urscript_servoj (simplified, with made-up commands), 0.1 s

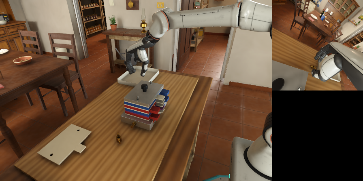R joints 11 8 89 -14 52 -14, 691 -100 182, 2 -1 -100, 98 -19 2, 45, tips 21 33 176, 34 100 178, 9 100 178, -14 57 94, -30 55 85. Torso joints 379. Base. Camera 302 627 566, 41 -75 -52, -89 -46 -5
servoj([0.1911, 0.1379, 1.5594, -0.2391, 0.9101, -0.2463])
rq_move(170)
set_thumb([0.021, 0.033, 0.176])
set_index([0.034, 0.100, 0.178])
set_middle([0.009, 0.100, 0.178])
set_ring([-0.014, 0.057, 0.094])
set_little([-0.030, 0.055, 0.085])
set_torso([0.379])
set_base([0.000, 0.000, 0.0000])

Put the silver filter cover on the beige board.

servoj([0.1438, 0.0383, 1.6302, -0.2339, 0.9571, -0.2858])
set_little([-0.030, 0.056, 0.084])
set_base([0.000, 0.000, -0.0001])
